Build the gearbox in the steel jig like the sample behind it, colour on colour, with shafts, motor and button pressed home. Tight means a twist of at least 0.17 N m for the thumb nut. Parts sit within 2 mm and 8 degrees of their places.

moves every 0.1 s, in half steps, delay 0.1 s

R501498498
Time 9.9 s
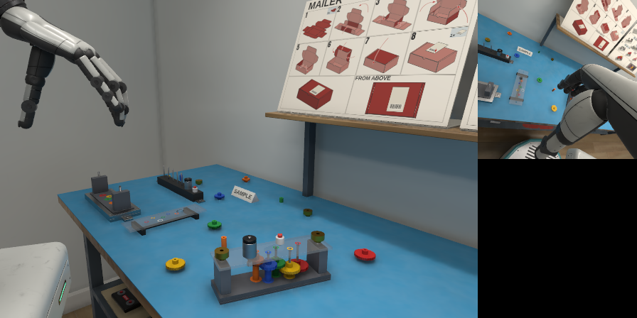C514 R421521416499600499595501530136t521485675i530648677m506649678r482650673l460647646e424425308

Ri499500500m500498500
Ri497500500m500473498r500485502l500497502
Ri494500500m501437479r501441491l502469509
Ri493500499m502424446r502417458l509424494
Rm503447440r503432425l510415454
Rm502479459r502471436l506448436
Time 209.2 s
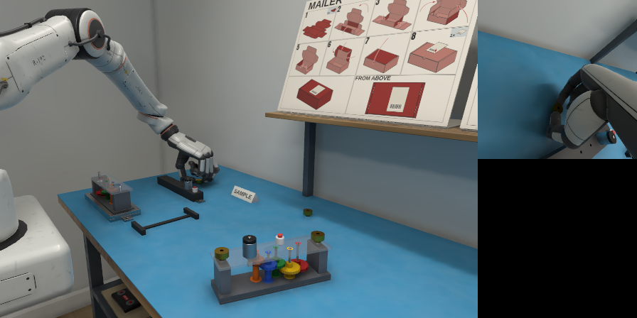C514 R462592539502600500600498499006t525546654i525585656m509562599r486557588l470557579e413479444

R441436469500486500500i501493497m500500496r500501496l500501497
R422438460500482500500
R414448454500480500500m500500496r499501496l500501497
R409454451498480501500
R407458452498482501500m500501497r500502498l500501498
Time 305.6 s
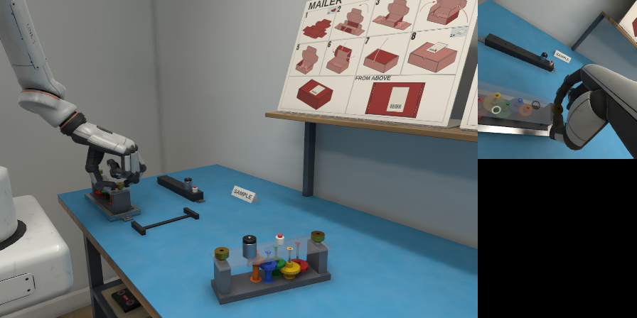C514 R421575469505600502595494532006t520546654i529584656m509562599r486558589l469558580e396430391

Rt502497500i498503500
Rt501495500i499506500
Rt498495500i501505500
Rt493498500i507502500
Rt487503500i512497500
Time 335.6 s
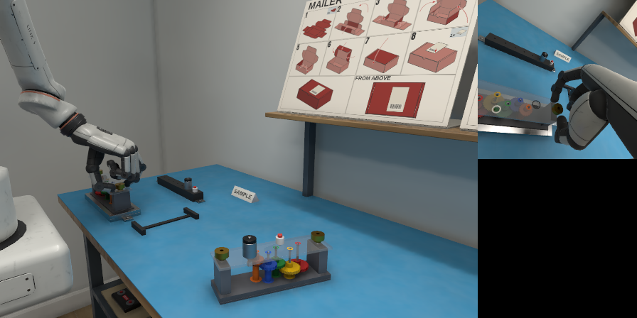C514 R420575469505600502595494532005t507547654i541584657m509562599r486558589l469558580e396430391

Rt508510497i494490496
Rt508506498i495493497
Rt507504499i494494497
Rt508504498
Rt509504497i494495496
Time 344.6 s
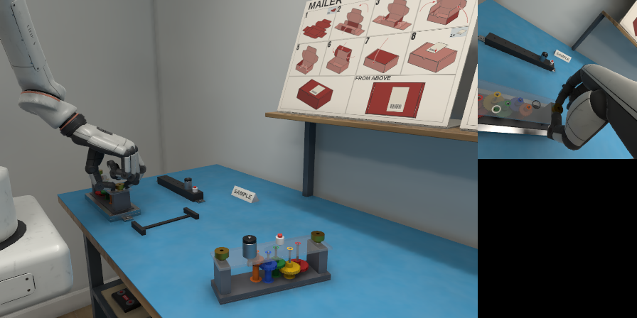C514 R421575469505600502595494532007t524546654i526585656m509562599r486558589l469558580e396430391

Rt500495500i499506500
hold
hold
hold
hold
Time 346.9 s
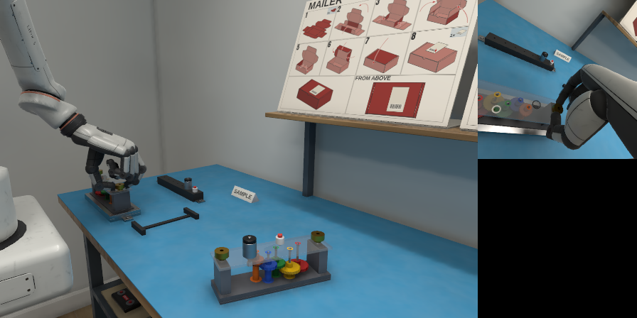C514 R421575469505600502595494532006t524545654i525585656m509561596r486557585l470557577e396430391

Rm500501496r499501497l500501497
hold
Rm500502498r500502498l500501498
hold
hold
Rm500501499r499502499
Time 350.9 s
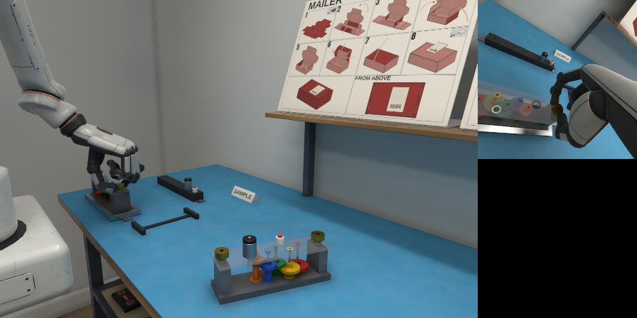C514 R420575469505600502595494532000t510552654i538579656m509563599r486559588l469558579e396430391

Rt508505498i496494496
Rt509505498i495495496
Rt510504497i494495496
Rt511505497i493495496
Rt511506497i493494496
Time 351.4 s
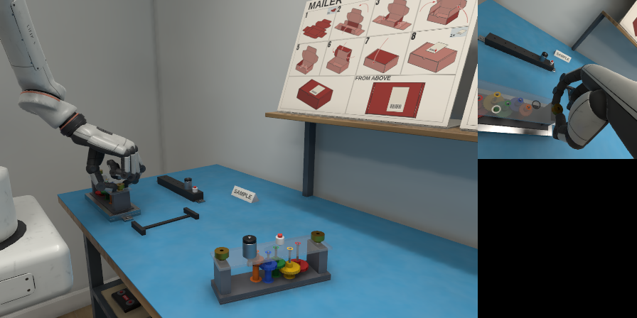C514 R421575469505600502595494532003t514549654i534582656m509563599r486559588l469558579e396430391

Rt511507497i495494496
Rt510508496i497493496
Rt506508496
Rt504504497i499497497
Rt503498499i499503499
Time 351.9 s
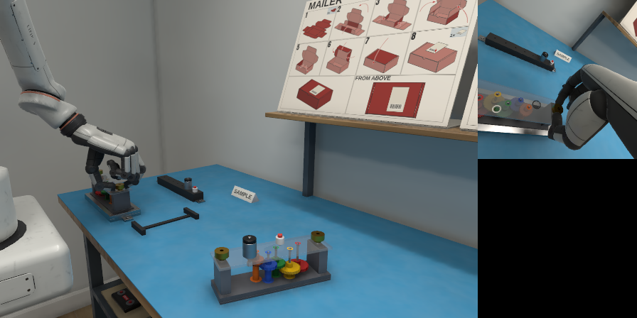C514 R420575469505600502594494532007t521546654i526584656m509563599r486559588l469558579e396430391

Rt503495500i499505500
hold
hold
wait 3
Rt500501500i499502500m500499505r500500502l500499502
Rt500501501m500499507r500498505l501498504
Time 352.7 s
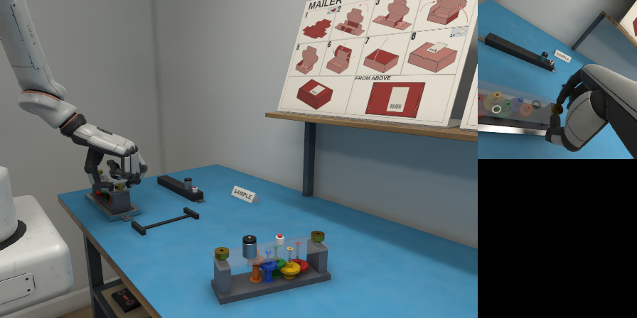C514 R420575469505600502595494532015t524541654i525589656m509563599r486559588l469558579e396430391

Rt500503501i500499501r500498505l501498505
Rt500506500i501496500
Rt500505500i501495500
Rt500499500i500495500
Rt500499500i500499500
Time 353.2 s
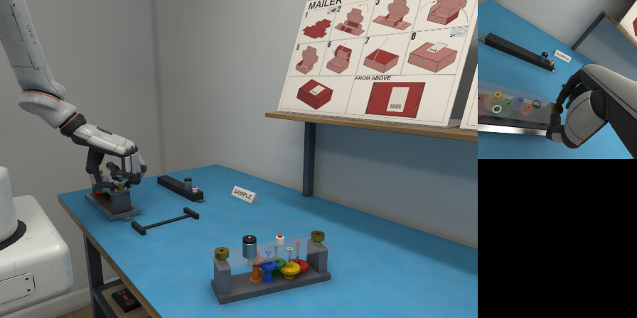C514 R420575469505600502595494532009t524545655i525588657m509562605r486557594l469555585e396430391

Rt501506497i501494497m500500497r500500498l501500498
Rt501513495i502489494m500499495r500500496l501501496
Rt501509496i501492496r500500496
Rt501508497i501493497m500500495r500500496l501501496
Rt501510497i501491497m500500495r500500496l501501497
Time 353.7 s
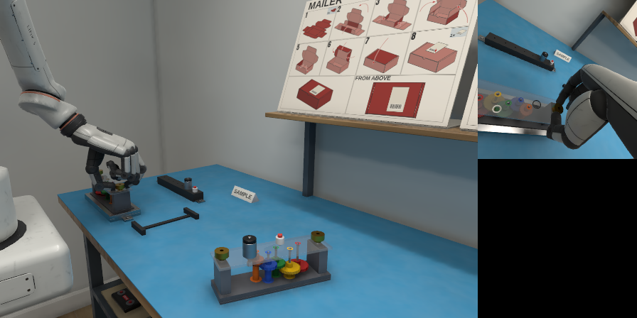C514 R420575469505600502595494532006t524546654i525586656m509561601r486557590l470556581e396430391

Rt502512496i502489496m500500496r500501496l501501497
R501498498500506500500t502513495i502487494m500500496r500501496l500501497
R501500498500516500500t502515494i503486493m500500496r500501496l500501497
R499500498500520500500t502517493i503484492m500500496r500501496l500501497
R499498498499520498500m500501496r499501496l500501497
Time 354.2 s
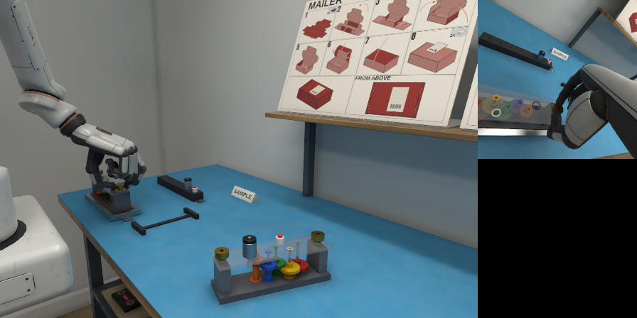C514 R420575469506600502597494525006t523546654i526585656m509562593r486558583l470558575e396430392

R501500498500520500500t504517493r499501497
R501500498500522500500m500502498r499502498l500501498
R501498498500522500500
R501500498500520500500
R501498498500520500500
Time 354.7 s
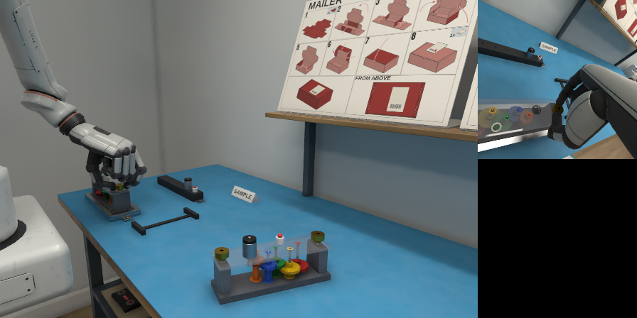C514 R420575469506600501600494507007t522546654i525585656m509564589r485560580l469560572e394432397

R501498498500522500500
R501500498500518500500
R501500498500512500500
R501498498500508500500
R501498498500508500500
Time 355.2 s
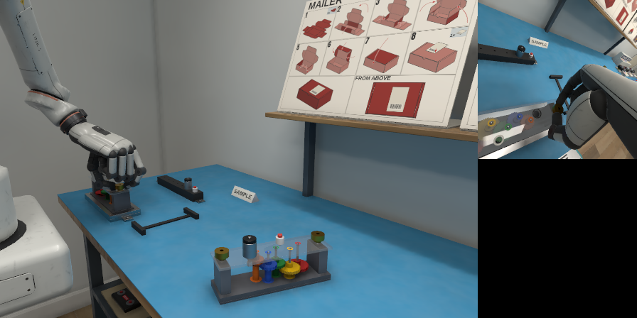C514 R420575469507600500599493492007t521546654i525585656m509564589r485560580l469560572e394434401

R501500498500508500500t506517492r500501499
R501500498500508500500
R501498498500508500500
R499498498500508500500
R499498498500508500500
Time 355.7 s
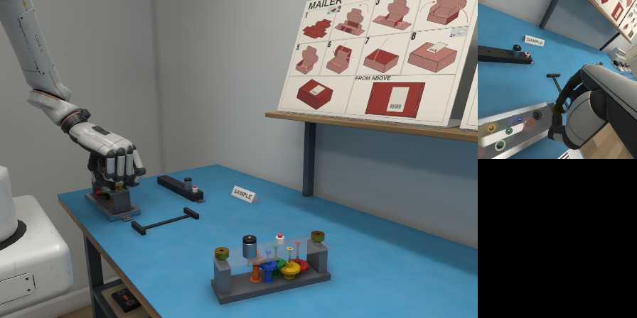C514 R420575469507600499599493486007t521546654i525585656m509564589r486561579l469560572e394435403

R501498498500508500500
R501500498500508500500
R499498498502508499500t507518493i503485492
R501498502502512499500
R501498502500516500500
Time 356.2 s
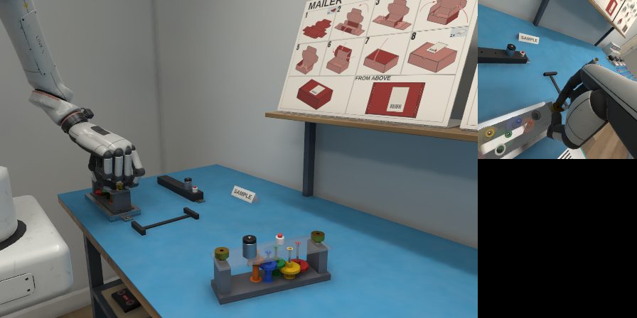C514 R420575468507600499598493479006t524547653i525585656m509564589r486561579l469560572e393435404

R501500502501520502500
R501500502500520500500
R501500502500520500500
R501500502500520500500
R501500502500516500500
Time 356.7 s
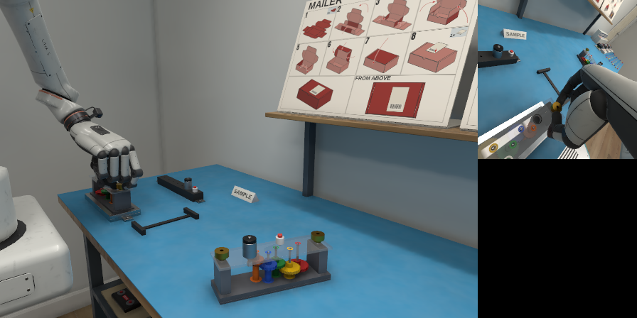C514 R420575468506600498592493462006t523547653i525585656m509564589r486561579l469560572e393437408

hold
hold
R502498499t504510496i502490495
Rt501502499i500497499
Rt500499500i500501500
R500498500t500499500i500501500
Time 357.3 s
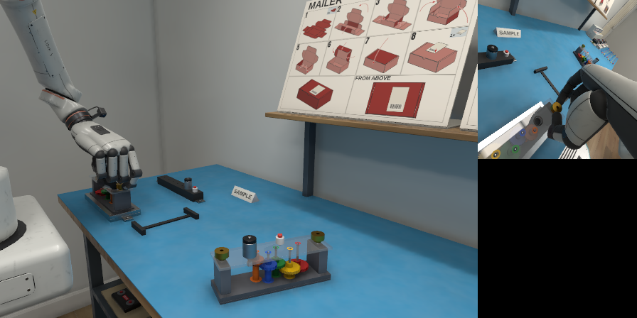C514 R420575468506600497590493458007t522546654i525585656m509564589r486561579l469560572e394438409

Rt501499500i500502500
Rt501498500i500502500
R502498499t501495500i499507499m500499504r500499502l500499502
Rt501494500m500498509r501495505l501496504
Rt501497501i499504500m500497511r500498509l500498506
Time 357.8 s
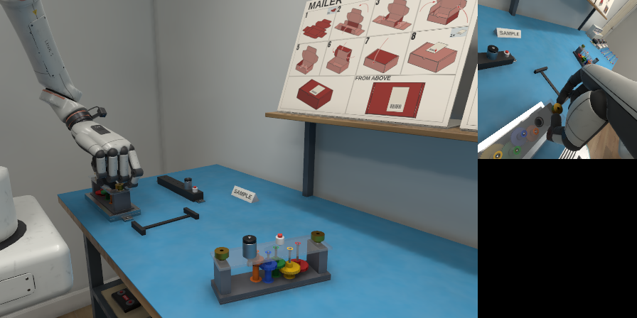C514 R420575469506600497590493457015t523541654i525592656m509563592r486560580l469559573e394438409

Rm499499510r500499506l502497506
R499498498500492500500m499500506r500500503l501499508
R501500498500478500500m500501504r500500503
R501500498500470500500r500500503
R501500498500468500500r500500503
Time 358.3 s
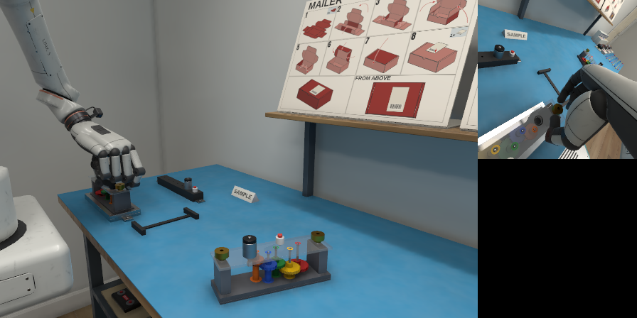C514 R420575469507600498594493467017t524540655i524594656m509562604r486557589l470555583e394437408

R502500499500466500500r500500503
R502500499500468500500r500500503
R501500498500468500500l500500501
R501500498500468500500
R501500498502476499500
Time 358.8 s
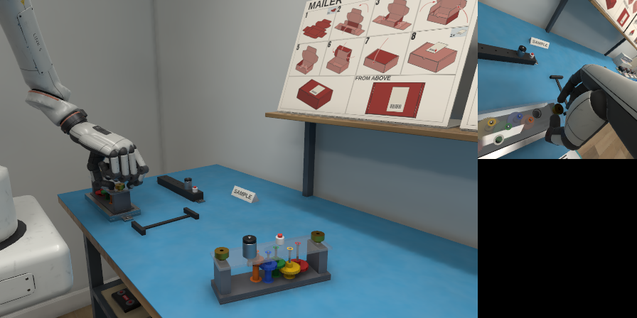C514 R420575469506600499600494497016t524540654i524594656m509562605r486557594l469555585e394434401

hold
hold
Rl501500500
R501500498500500500500t500504500i500495500
hold
Ri500495500
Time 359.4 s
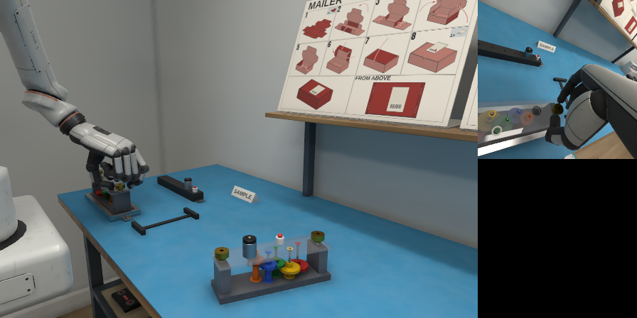C514 R420575469506600500600494505015t524541654i524593656m509562605r486557594l470555585e394433398

Rt500502500i500495500
Rt500497500i501495500
Ri501495500
Rt501503499i501497498r500500499l500500499
Rt501511497i501491495m500500496r500500496l500500497
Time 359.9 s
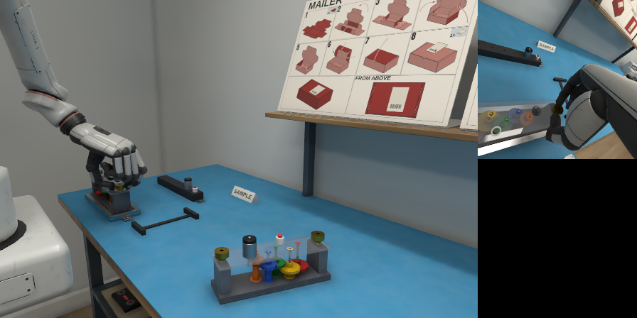C514 R420575469506600500600494505011t524542654i525586657m509562605r486557594l470555585e394433398

Rt502513496i502490494l501500496
Rt501506498i501494497m500500495r500500496l501501496
Rt501508498i501492497m500500495r500500496l501501496
Rt501509497i501491496r500500496l501501496
R501498498500506500500m500500496r499501496l500501497
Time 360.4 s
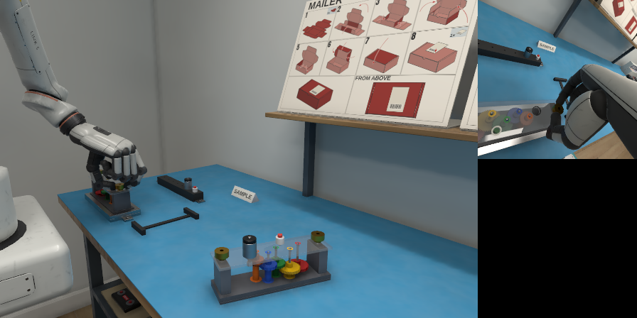C514 R420575469506600500600494505007t524545654i525585656m509562598r486557587l470557579e394433398

R501500498500514500500t501511496i502489495m500500496r499501496l500501497
R500500500500520500500i502488495m500500496r500501496l500501497
R500498500500520500500t503513495i503487494m500500496r500501496l500501497
R499498498500520500500t503512495i502488494m500501496l500501497
R499500498500522500500t503510496i501490495r499502498
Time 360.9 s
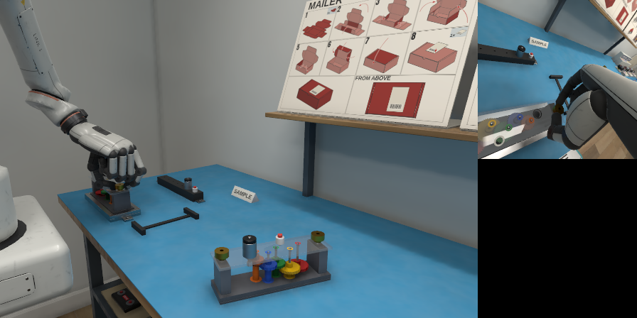C514 R420575469506600499599493491007t523545654i526585656m509562592r486558581l469558574e394434401

R499500498500522500500t503511496i501488495m500502498l500501499
R499498498500520500500t504513495i503487494r499502499
R501500498500520500500t504515494i503485493r500502499
R501500498500520500500t503517493i503485492
R499500498500520500500t502512495i501489494
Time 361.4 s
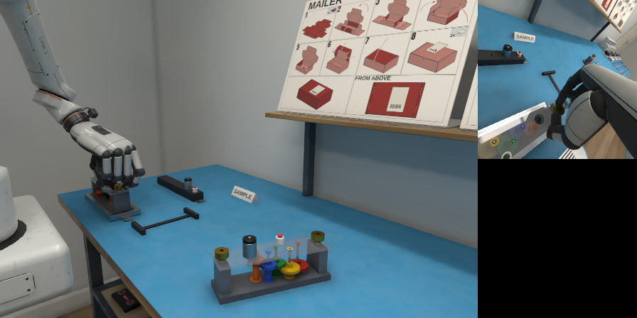C514 R420575469506600498596493472007t524545654i526583656m509564589r486561579l469560572e393436406

R499500496500522500500t502513495
R499500496500522500500t503515494i502487493
R499500498500520500500t504517493i503485492
R499500498500520500500i503485493
R499500498500520500500
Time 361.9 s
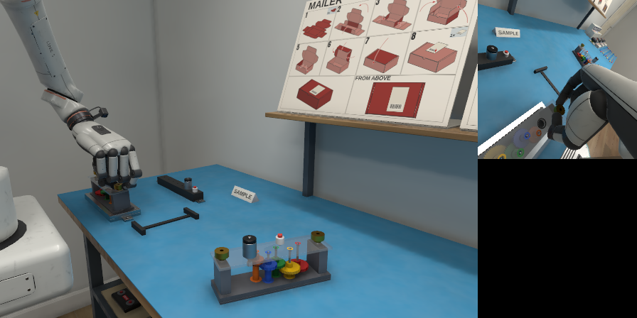C514 R420575469506600497589493454007t522546653i526583656m509564589r486561579l469560572e394439410

R501500498500520500500
R499500498500522500500
R499498498500522500500
R499498498500520500500
R499498498500516500500
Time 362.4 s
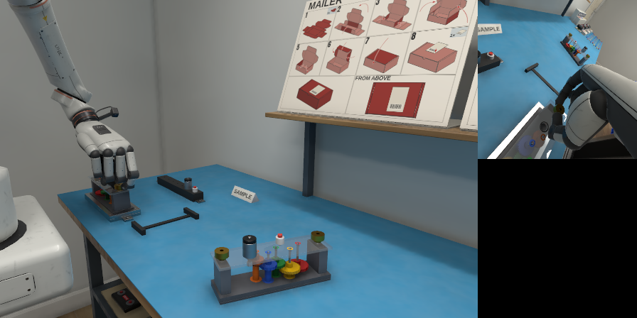C514 R420575469506600495578493438007t521546653i526584656m509564589r486561579l469560572e395441414

hold
hold
R499498498500510500500
R499498498500516500500t508516493
R499500498500512500500
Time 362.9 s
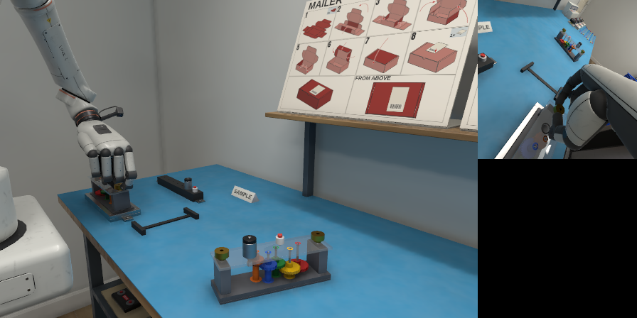C514 R420575469505600495572493431006t520546653i526584656m509564589r486561579l469560572e395443416

R499498498
hold
R499498498502502499500
hold
hold
Rt502516494i502485493
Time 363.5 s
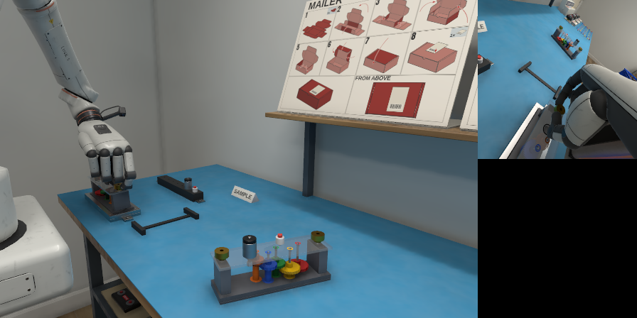C514 R420575469505600495570493429004t526548652i526582655m509564589r486561579l469560572e396443417

Rt501514495
Rt500507498i501493497
Rt500499500i501500500
R499500498t500498500i501501500
Rt500498499i500501499
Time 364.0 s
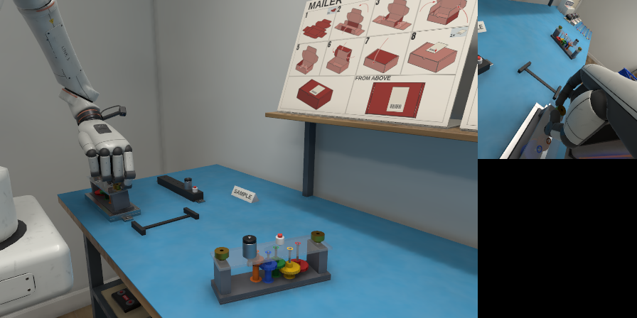C514 R420575469505600495570493429004t528548653i526583656m509564589r486561579l469560572e396443417

Rt500498499i500502499
Rt499497500i499503500
Rt497491502i498509500m500498507r500499502l500500503
Rt496490503i498509501m500499508r500497509l501497507
Rt497494502m500500508r500498506l502495506
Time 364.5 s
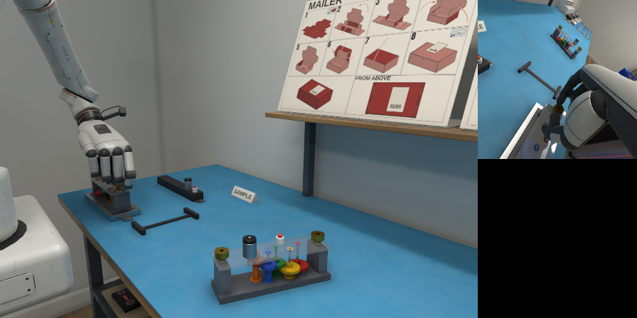C514 R419575469505600495570493429015t526541654i525591656m509563593r486560581l469559574e396443417

R501498498500498500500t499500501i500501501m499500508r500496506l501498506
R501498498500484500500t499502500m499499507r500497505l500501504
R501500498500470500500m500499506l500501504
R501500496500464500500i500499500r500500503
R501498498500464500500t500501500r500501502
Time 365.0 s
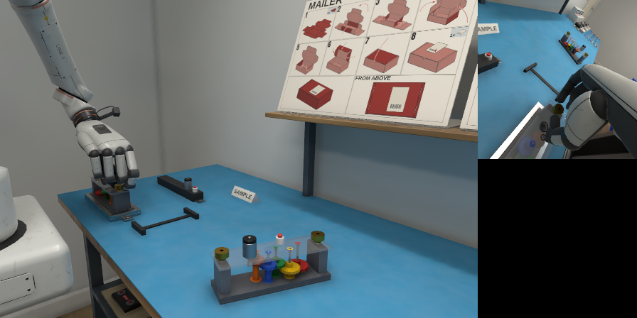C514 R420575469505600496580493440017t524540654i524594657m509562604r486555591l469557583e395442415

R501498498500464500500r500501502l501499501
R501498498500462500500r500501502
R501500498502462499500
R499500498502464499500l500500501
R501498498500464500500
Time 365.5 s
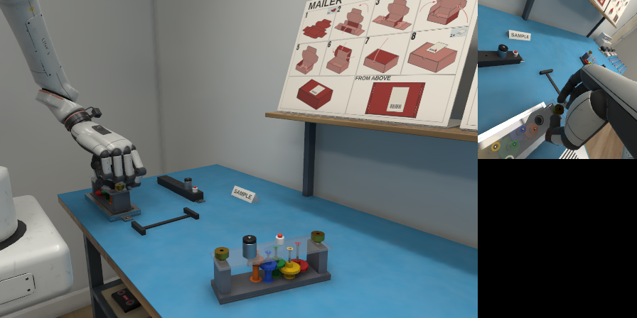C514 R420575469506600498596494471016t524541654i524594657m509562605r486557594l470556584e394437407

R501498498500464500500t500499501
R501500498502464499500
R501500498502462499500t500499500
R503500497500464500500
R503500497500464500500
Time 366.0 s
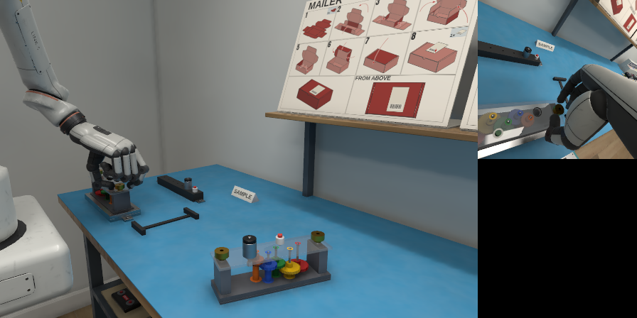C514 R420575469506600500600494506016t525540654i524594657m509562605r486557594l470556585e394433399

R501500498502464499500
R501500498502466499500t499499501
R501500498500478500500
hold
R501500498
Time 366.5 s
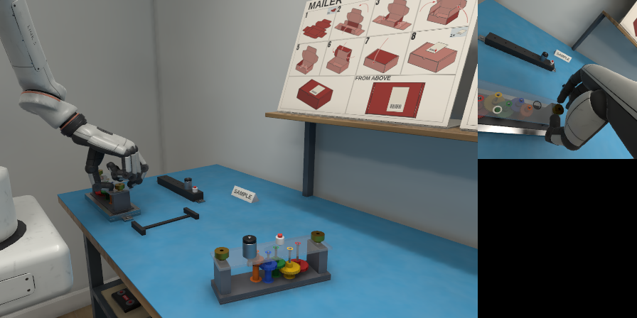C514 R420575469505600502594494532016t524540654i524594657m509562605r486557594l470556585e396430392

hold
Rt500502501i500497500
Rt500504501i500495500
Rt500504500i500495500
Rt500503500i501494500
Rt500502500i501494500
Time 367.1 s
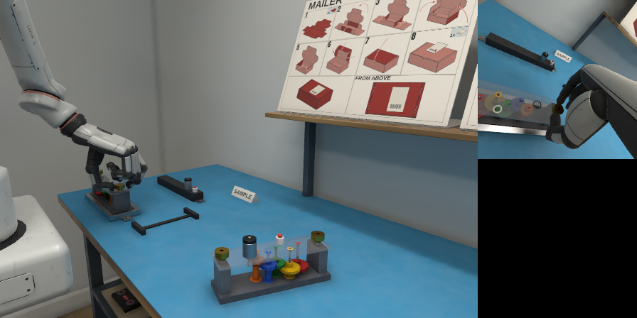C514 R420575469505600502594494532011t524543655i525590657m509562605r486557594l470556585e396430391

Rt500497500i501494499
Rt500499500i500498499
Rt500503499i500496498m500500498r500501498l500500498
Rt501507498i501494497m500499495r500500496l501500496
Rt501507497i501493496r500500496l501501496
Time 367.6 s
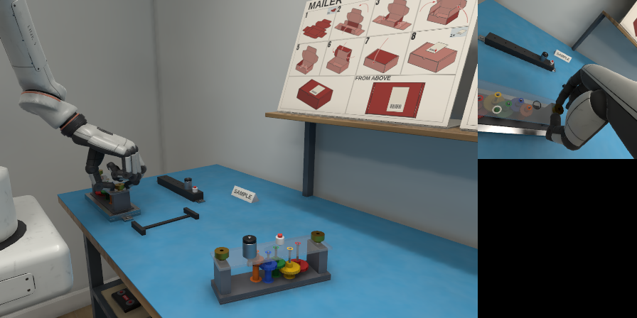C514 R421575469505600502595494532009t524543654i525585657m509562605r486557593l470556584e396430391

Rt501508497i502491496m500500495r500500496l501501496
Rm500500495r500500496l501501496
Rm500500496r500500496
Ri501492497m500500496r500501496l500501497
Rm500500496r499501496l500501497
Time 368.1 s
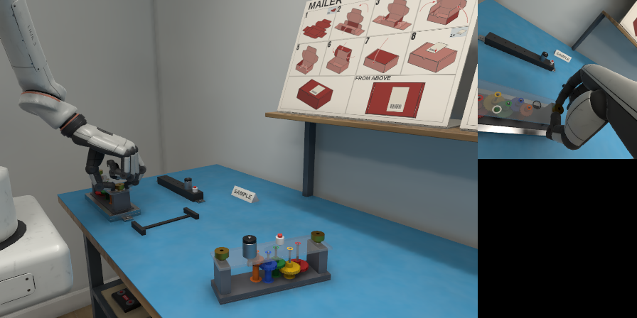C514 R421575469505600502595494532006t525545654i526584656m509561596r486557586l470557578e396430392

hold
Rm500501496r499501497l500501497
hold
hold
Rm500502499r500502498l500501499
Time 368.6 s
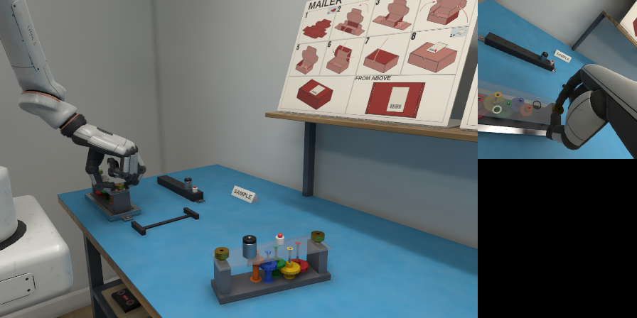C514 R421575469506600502595494532007t525545654i525584657m509562590r486558581l469559574e396430392

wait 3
Rt501504498i501496498m500500502r500499502l500500501
Rt500496500i500504500m500499503r500499503l500499502
Rt498495500i501505500m500499504r500499504l501499503
Rt494497500i506503500m500500504l501499503
Rt489501500i511499500m500500503r500500503
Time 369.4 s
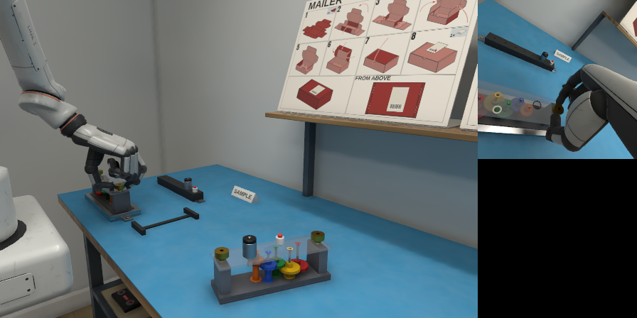C514 R421575469506600502595494532013t524541654i526588657m509563593r486559583l469559575e396430392

Rt487505500i512495500m500500502l500500502
Rt491506500i508494500m500500502r500500502
Rt498507500i502493499l501500502
Rt504510498i496491497m500500502r500499502
Rt507511497i494489496
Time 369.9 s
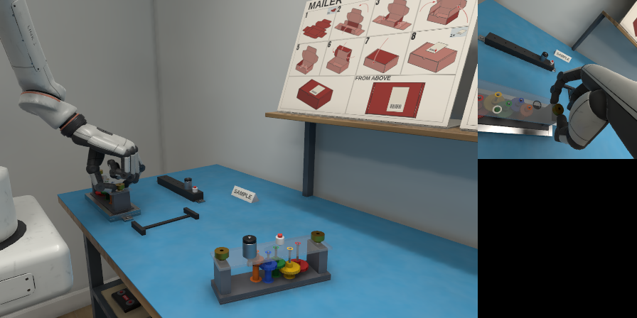C514 R421575469506600502595494532002t510548654i539580656m509563597r486559587l469559578e396430392

R502498499t508507498i495492497
Ri495493497m500500501
Rt509506497i495494496
Rt510506497i495494496r500500501l500500501
Rt511507497i494494496
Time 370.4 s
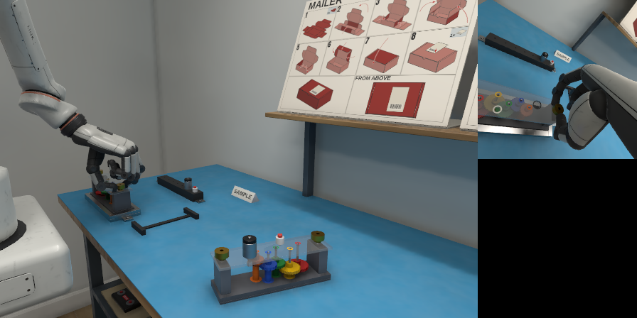C514 R421575469506600502594494532001t512549654i535580657m509563598r486558588l470559579e396430392

Rt512507497i494494496
Rt513507496i495493495
Rt513508496i496492495
Rt511509496
Rt507507498i500493497
